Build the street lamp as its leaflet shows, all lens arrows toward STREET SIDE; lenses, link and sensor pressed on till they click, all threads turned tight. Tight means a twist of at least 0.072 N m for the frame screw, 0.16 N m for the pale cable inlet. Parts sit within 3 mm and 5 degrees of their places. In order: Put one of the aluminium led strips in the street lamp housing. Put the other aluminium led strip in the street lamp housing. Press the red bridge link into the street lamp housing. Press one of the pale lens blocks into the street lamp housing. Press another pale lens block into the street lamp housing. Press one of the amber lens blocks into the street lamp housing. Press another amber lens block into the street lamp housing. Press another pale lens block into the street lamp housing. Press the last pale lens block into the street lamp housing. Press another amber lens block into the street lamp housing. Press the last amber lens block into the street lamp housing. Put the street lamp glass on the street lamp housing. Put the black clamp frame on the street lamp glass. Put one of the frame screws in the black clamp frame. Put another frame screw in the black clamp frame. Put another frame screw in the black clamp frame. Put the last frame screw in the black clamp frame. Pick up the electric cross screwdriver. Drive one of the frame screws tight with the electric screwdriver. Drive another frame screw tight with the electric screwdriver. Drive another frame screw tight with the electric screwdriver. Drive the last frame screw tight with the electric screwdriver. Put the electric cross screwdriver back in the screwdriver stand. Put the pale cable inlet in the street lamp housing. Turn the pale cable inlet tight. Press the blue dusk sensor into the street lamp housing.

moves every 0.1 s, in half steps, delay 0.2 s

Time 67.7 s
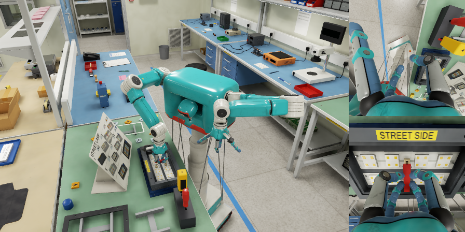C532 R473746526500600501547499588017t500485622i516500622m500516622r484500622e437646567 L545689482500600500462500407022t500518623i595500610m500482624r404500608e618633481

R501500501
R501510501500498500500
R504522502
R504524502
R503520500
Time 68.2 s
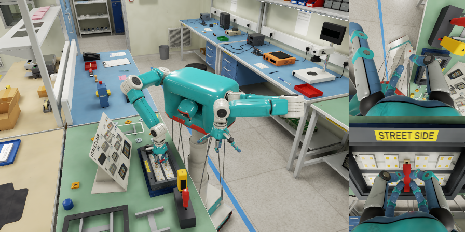C532 R473747527500600501546499589017t500485622i516500622m500516622r484500622e437647567 L545689482500600500462500407022t500518623i595500610m500482624r404500608e618633481

R501510501
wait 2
R501498501i484499491m501483490r515499492
Ri484499491m501483490r515499492
R501502501t500518489i475499484m501475483r524499485
R501506501t500523485i469499478m500469477r530499479
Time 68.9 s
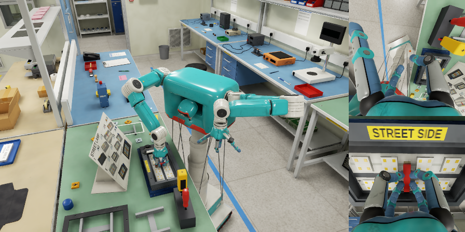C532 R474752526500600501546499589017t500485622i516500622m500515622r484500622e437650566 L545689482500600500462500407022t500518623i595500610m500482624r404500608e618633481

R501510501t500523484i469499476m500468475r530499478
R500514503t500522485i469499477r530499478
R500516503i469499476r530499478
R500516503
Rm500468476r531500476
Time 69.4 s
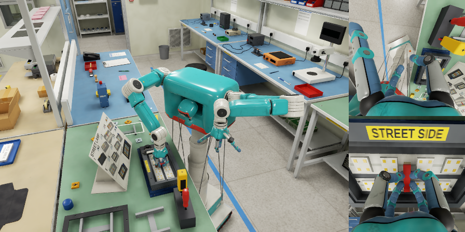C532 R473753526500600500546500589016t500486622i516500622m500515622r484500621e438651566 L546689482500600500462500407022t500518623i595500610m500482624r404500608e618633481

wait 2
R500498500t500512493i482500490m500482490r518500490
R500496500t500499500i499500500m500499500r501500500
Rt500499500i501500500m500501500r499500500
Rt500498500i503500500m500503500r497500500
Rt500497500i503500500m500503500r497500500
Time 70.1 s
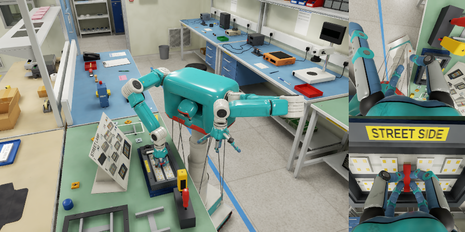C532 R473752526500600501546499589019t500484622i517500622m500516622r484500622e437651566 L545689482500600500462500407022t500518623i595500610m500482624r404500608e618634481

Rt500494500i505500500m500505500r494500500
Rt500493501i507500501m500507501r493500501
Ri506500501r495500501
R501496501i503500501
R501490501m500501500
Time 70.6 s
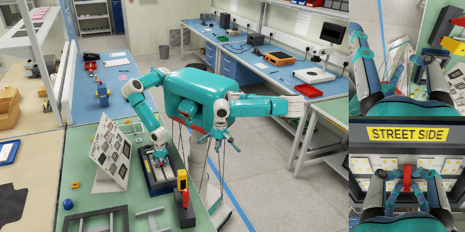C532 R473753526500600501546499589032t500477623i523500622m500523623r477500622e437651566 L545689482500600500462500407022t500518623i595500610m500482624r404500608e618633481

R500482500
R500470500
R497462503t500495500i504500500m500504500r495500500
R481460509500504500500t500494500i506500500m500506500r493500500
R461466516500510500500r494500500
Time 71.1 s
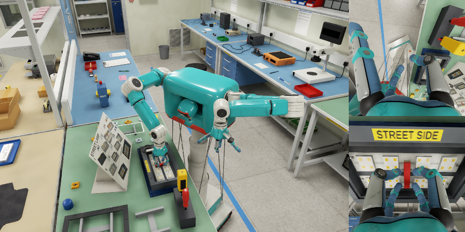C532 R473748526500600501546499589035t500476623i525500623m500524623r476500623e437648567 L545689482500600500462500407022t500518623i595500610m500482624r404500608e618633481

R431478527500518500500t500497500
R407488538500524500500
R396492543500528500500
R393492542500528500500
R397492541500526500500
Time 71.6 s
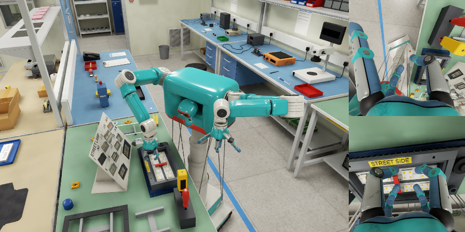C532 R457742533500600501559499581047t500469623i531500623m500530623r469500623e427641575 L545689482500600500462500407022t500518623i595500610m500482624r404500608e618633481

R405492537500524500500
R423492531500520500500
R445494523501516501500
R471496513
hold
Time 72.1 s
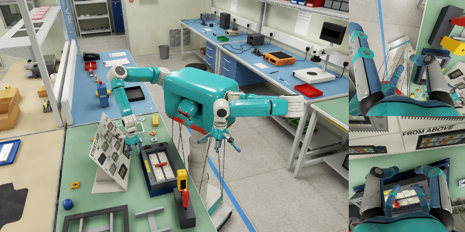C532 R434741541501600500574499567048t500469623i531500623m500530623r469500623e413639591 L545689482500600500462500407022t500518623i595500610m500482624r404500608e618633481

R501496501500500500500
hold
B499500499
B491500492
B477500479
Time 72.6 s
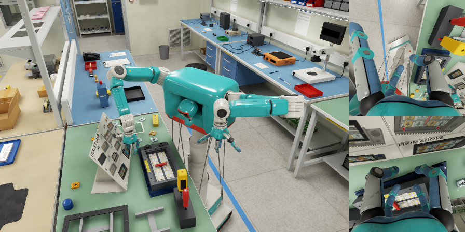C532 R430741543501600501577499564048t500469623i531500623m500530623r469500623e412639594 L545689482500600500462500407022t500518623i595500610m500482624r404500608e618633481

B463501464
R507494510 L507494510 B453501452
R503496506 B447500446
B447500442
B452499442
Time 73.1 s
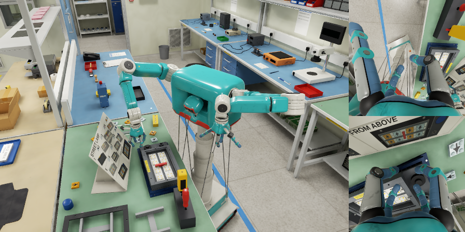C532 R439740564500600500582499558048t500469623i531500623m500530623r469500623e423639612 L549689494500600500455500411022t500518623i595500610m500482624r404500608e620633485

B464498449
B478497459
hold
hold
R501498496 L502498497
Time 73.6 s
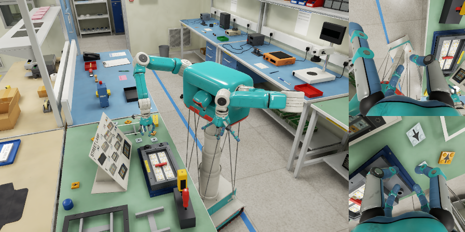C532 R449740588500600500588500548048t500469623i531500623m500530623r469500623e441639641 L551689506500600500445499416022t500518623i595500610m500482624r404500608e620633489

L509496501
hold
hold
hold
hold
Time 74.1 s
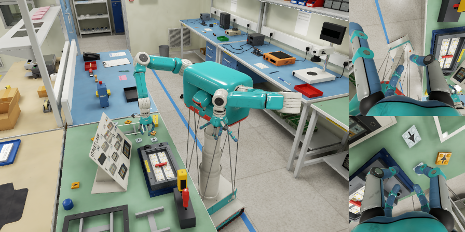C532 R448740590500600500589499546048t500469623i531500623m500530623r469500623e442639644 L548689506500600500443500418022t500518623i595500610m500482624r404500608e618633488

hold
hold
R475504514500508500500 B500500500
R448514529500516500500
R427522541499522502500
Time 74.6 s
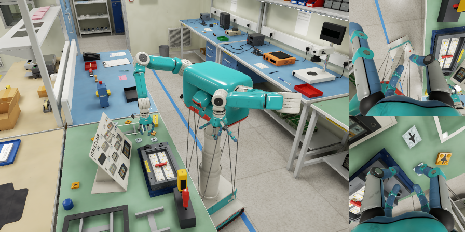C532 R448741590501600500589499546048t500469623i531500623m500530623r469500623e442639644 L547689506500600500443500418022t500518623i595500610m500482624r404500608e618633488

R424528544499522502500
R448536532499514502500
R478542514
R495528504
R499508502
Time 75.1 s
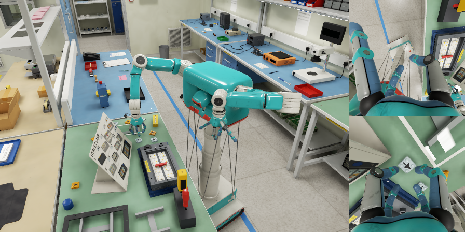C532 R432749599500600500595500531048t500469623i531500623m500530623r469500623e438645652 L547689506500600500443500418022t500518623i595500610m500482624r404500608e618633488

hold
hold
R503524502500502500500
R503550502
R503556502
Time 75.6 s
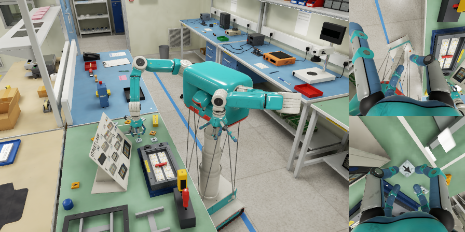C532 R431752599500600500595500531048t500469623i531500623m500530623r469500623e437648651 L547689506500600500443500418022t500518623i595500610m500482624r404500608e618633488

R502542501
R502522501
R502506501
hold
Rt500504500i495500500m500496500r504500500
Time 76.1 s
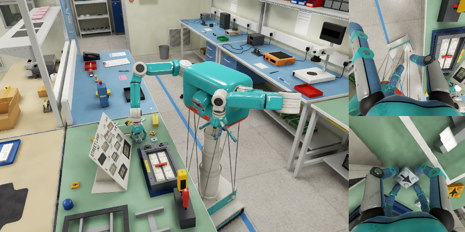C532 R431763599500600500595500530048t500469623i531500623m500530623r469500623e437656648 L547689506500600500443500418022t500518623i595500610m500482624r404500608e618633488

Rt500510500m500490500r510500500
Rt500505500i495500500m500495500
Rt500505500i495500500m500495500r505500500
Rt500499500i495500500m500500499r499500500
Rt500503499i497500499m500496499r504500499
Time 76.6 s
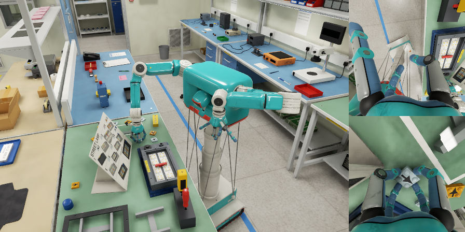C532 R431763599500600500595500530038t500475624i527500623m500526624r475500624e437656648 L547689506500600500443500418022t500518623i595500610m500482624r404500608e618633488

Rt500505498i494500498m500493498r509500497
Ri496500498r509500497
Rm500494498r507500497
Rr507500498
Ri495500498r506500498
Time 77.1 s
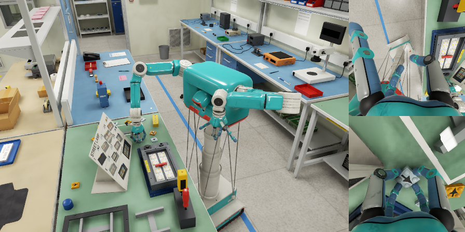C532 R431763599500600500595500530036t500475623i525500623m500525623r476500623e437656648 L547689506500600500443500418022t500518623i595500610m500482624r404500608e618633488

hold
hold
hold
R502494501
R502488501
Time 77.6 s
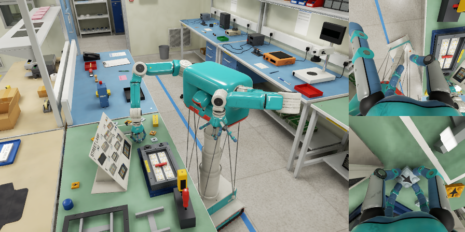C532 R431763599500600500595500530036t500475623i525500623m500525623r476500623e437656648 L547689506500600500443500418022t500518623i595500610m500482624r404500608e618633488

R500482500
R501474498500498500500
R507462490500480500500
R513450478501456498500
R520446465501432498500
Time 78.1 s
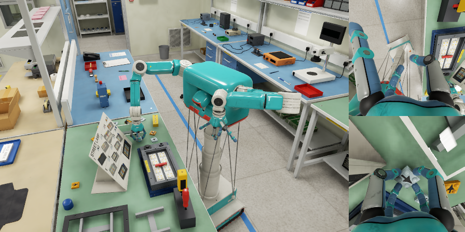C532 R432759599500600500595500532036t500475623i525500623m500525623r476500623e437654649 L547689506500600500443500418022t500518623i595500610m500482624r404500608e618633488

R525448454501414496500
R529452449501404496500e510490473
R529456449502402497500m499494498r507500497
R530460448502404497500i494500498m499493498r508500497
R532466444502404497500t500505498m499492497
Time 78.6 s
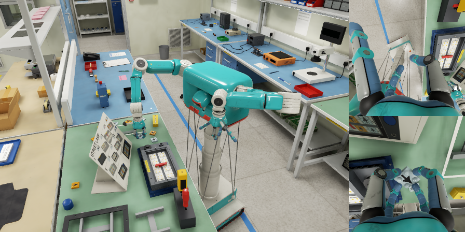C532 R437746588502600501550498587036t500475623i525500623m500525623r476500623e438649646 L547689506500600500443500418022t500518623i595500610m500482624r404500608e618633488

R533474443502402497500m499492498
R534482441504402498500m499493498
R536488439503402500500m499493498
R537494438503402500500m499492498
R536496435503404500500m499492498
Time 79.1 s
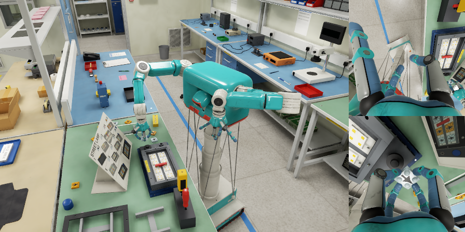C532 R446739573501600506463495593036t500476623i525500623m500525623r476500623e442651635 L547689506500600500443500418022t500518623i595500610m500482624r404500608e618633488

R536498435503404500500m499492498
R538498436502402501500m499492497
R537500438503402502500m499492497e544516445
R536508439503402502500m499492497
R531522446503408502500m499493497
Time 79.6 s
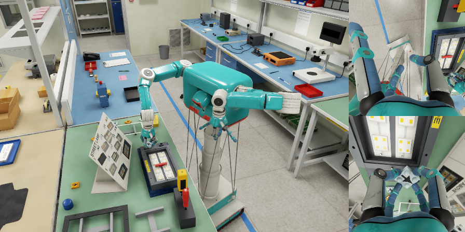C532 R455739556495600507405494529036t500476623i525500623m500525623r476500623e451658620 L547689506500600500443500418022t500518623i595500610m500482624r404500608e618633488

R523538465502436501500m499493497
R513540482499466502500t500504499i495500498m499494498r507500498
R503526495i496500499m499494498r506500498
Rm499494498
R502498501500500500500m499494498r507500498
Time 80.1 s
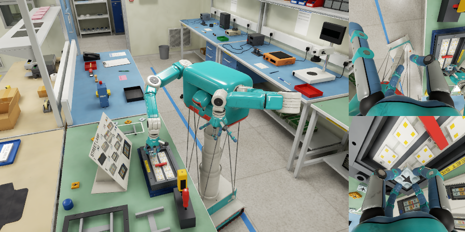C532 R461748545491599504404492472036t500475623i525500623m500525623r476500623e461666610 L547689506500600500443500418022t500518623i595500610m500482624r404500608e618633488

Rm499494499
Rm499494499
R500498500m499494499
R502508501m499494498
R503518502m499494498
R503518502m499494498
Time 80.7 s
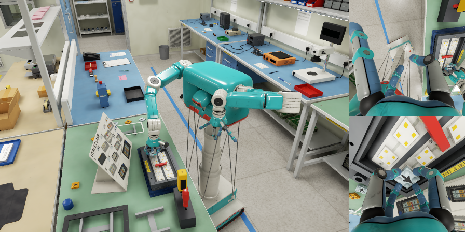C532 R461748545491599504405492471036t500475623i526500623m500525624r476500623e461667610 L547689506500600500443500418022t500518623i595500610m500482624r404500608e618633488

R502512501498498499500m499494498
R500504500m499494498
R499500502m499494498
Rm499494498
Rm499494498
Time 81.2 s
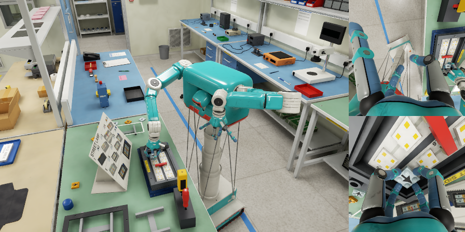C532 R461752545491600504405492471036t500475623i526500623m500525624r476500623e461670610 L547689506500600500443500418022t500518623i595500610m500482624r404500608e618633488

Rm499494498
Rm498494498
Rt500503499i497500499m499495498r505500498
Rt500501500i499500500m500498500r502500500
Rt500499500i501500500m500501500r499500500
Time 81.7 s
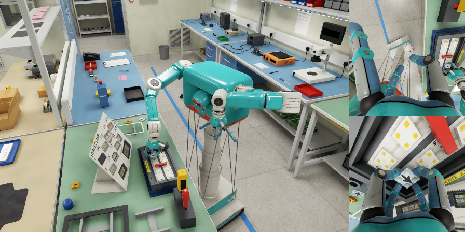C532 R461752546491600503405492471036t500475623i526500623m500525624r476500623e461670610 L547689506500600500443500418022t500518623i595500610m500482624r404500608e618633488

Rt500498500i502500500m500502500r498500500
Rt500496500i504500500m500503500r497500500
Rm500503500r497500500
Ri501500500m500503500
Rm500504500
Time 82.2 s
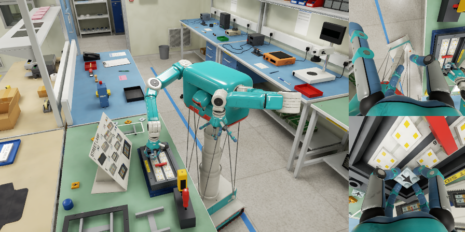C532 R461752546491600503405492471040t500473623i528500623m500526624r474500624e461670610 L547689506500600500443500418022t500518623i595500610m500482624r404500608e618633488

Rr498500500
R499492502
R499486502t500505500i495500500m500497500r504500500
R499484502497502490500t500513500i487500500m500488500r512500500
R498484503493502483500
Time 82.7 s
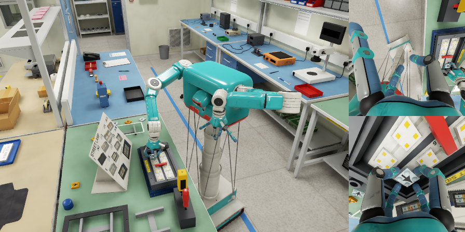C532 R461752546491600503405492471044t500471624i529500623m500528623r472500623e461669610 L547689506500600500443500418022t500518623i595500610m500482624r404500608e618633488

R495490504495500487500t500504498i494500498m500494498r506500498
R499496502t500509496i486500494m500486494r514500494
R504500501t500503499i496500499m500496499r504500499
R503500500t500509497i489500496m500489496r511500496
R500502503t500511495i485500492m500486493r515500492
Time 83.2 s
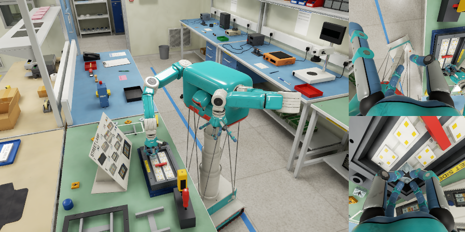C532 R460749546500600500404500471021t500482622i516500622m500517622r484500622e458669613 L547689506500600500443500418022t500518623i595500610m500482624r404500608e618633488

R500502503t500497502i504500502m500504502r496500502
hold
hold
Rm500504502
hold
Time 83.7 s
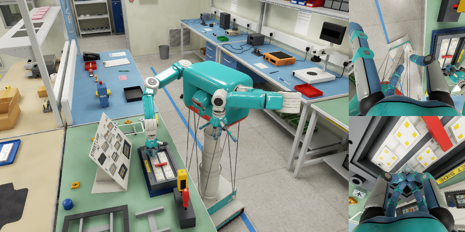C532 R460750546500600500404500471012t500487622i511500621m500512621r489500621e458669613 L547689506500600500443500418022t500518623i595500610m500482624r404500608e618633488

R500498500
R500504500
R502508501
R502510501
R502514501
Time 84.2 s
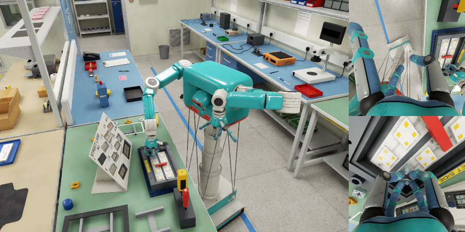C532 R460751546500600500404500471019t500484623i516500623m500516623r484500623e458670612 L547689506500600500443500418022t500518623i595500610m500482624r404500608e618633488

R502518501
R502520501i501500501m500500501
Rr499500501
Rt500499501
Ri502500501
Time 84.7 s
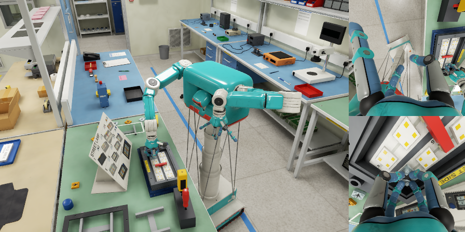C532 R460751546499600500404499471018t500484622i515500622m500516623r484500623e459671612 L548689506500600500443500418022t500518623i595500610m500482624r404500608e618633488

hold
R498498499t500496501i505500501m500503501r496500501
R500490500t500495501i506500501m500504501r495500501
R501480498i505500501
R502470501t500499500i501500500m500501500r499500500
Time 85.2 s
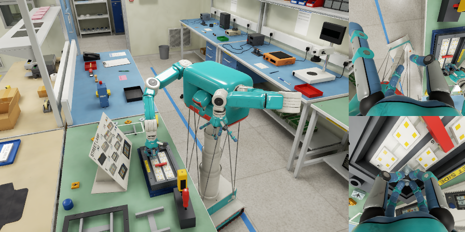C532 R460751546499600500404500471019t500484623i516500623m500516623r484500623e459670612 L548689506500600500443500418022t500518623i595500610m500482624r404500608e618633488

R502464504t500497500i503500500m500504500r497500500
R497458518500506500500t500489500i510500500m500512500r489500500
R491452537500510500500
R483450566498518499500
R479452593498524499500m500504499
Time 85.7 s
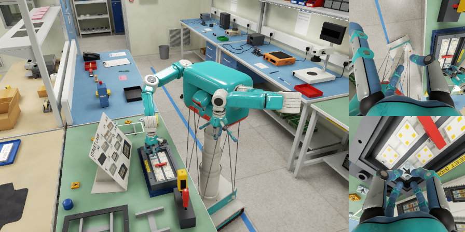C532 R460744547499600500404500473032t500477624i522500624m500522624r478500624e456665614 L547689506500600500443500418022t500518623i595500610m500482624r404500608e618633488

R474464606500526500500
R474478609501526498500
R475490612501528498500
R474496614501528498500e469472596
R472498615503526500500
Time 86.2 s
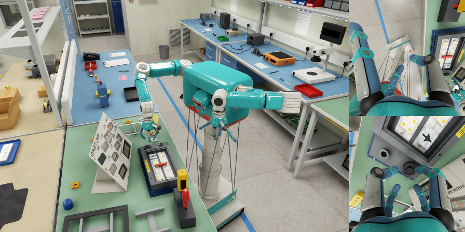C532 R454734570499600500400499493048t500469624i530500624m500531623r469500624e442652636 L547689506500600500443500418022t500518623i595500610m500482624r404500608e618633488

R472496612501526498500
R474496614500526500500
R472498615500526500500
R474498614501526498500
R472498612501528498500e513484602
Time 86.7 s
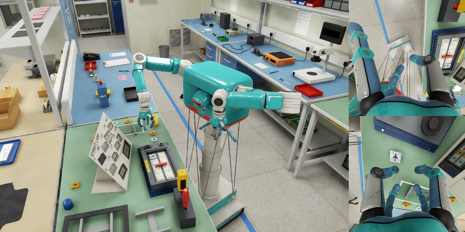C532 R447734597500600500401500515048t500469624i530500624m500531623r469500624e436646663 L547689506500600500443500418022t500518623i595500610m500482624r404500608e618633488

R472498612502526501500
R472496612502526501500
R472500615500528500500
R472504615501528498500
R473518611501526498500
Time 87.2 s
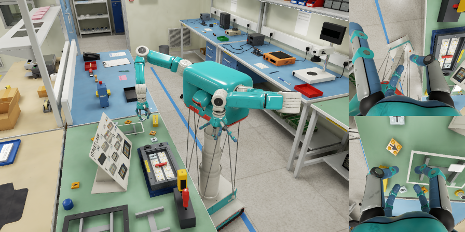C532 R438734630500600500409500541048t500469624i530500624m500531623r469500624e440643692 L547689506500600500443500418022t500518623i595500610m500482624r404500608e618633488

R474532606502526501500
R475546598502526501500
R480554584500524500500
R489556554500514500500
R495548524e488514489
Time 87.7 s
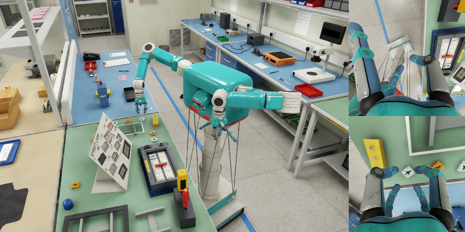C532 R431741659500600500422500563048t500469624i530500624m500531623r469500624e451645714 L547689506500600500443500418022t500518623i595500610m500482624r404500608e618633488

R499528504e488506486
R500508500e495502494
Re498498496
hold
hold
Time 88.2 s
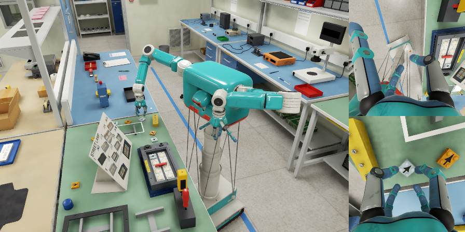C532 R429751666501600500426500568048t500469624i530500624m500531623r469500624e450648715 L547689506500600500443500418022t500518623i595500610m500482624r404500608e618633488

R500516500
R502534501
R502544504
R502542501
R502536501
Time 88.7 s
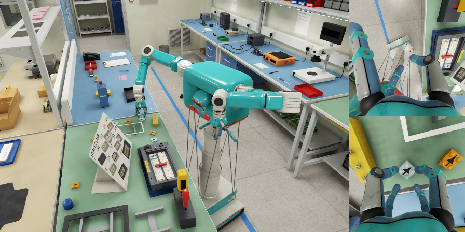C532 R429754666500600500426500568048t500469624i530500624m500531623r469500624e448649713 L548689506500600500443500418022t500518623i595500610m500482624r404500608e618633488

R502524501
R502512501
hold
hold
Rt500505500i495500500m500496501r506500500
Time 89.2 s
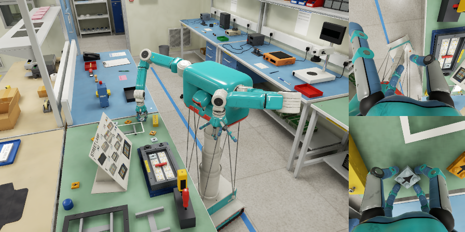C532 R430764667501600500426500568048t500469624i530500624m500531623r469500624e445654709 L547689506500600500443500418022t500518623i595500610m500482624r404500608e618633488

Rt500506500i494500500m500490501
Rm500490500r506500499
Rt500506500i494500500m500494500r507500500
R500498500t500503499i497500499m500496499r504500499
Rt500506498i492500497m500492497r508500497
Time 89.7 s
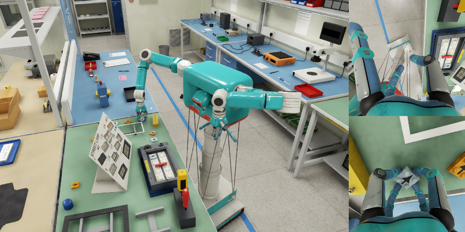C532 R429764667500600500426500568038t500474624i526500624m500525624r474500624e445654709 L547689506500600500443500418022t500518623i595500610m500482624r404500608e618633488

hold
hold
Rt500505498
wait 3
R502494501
R502490501
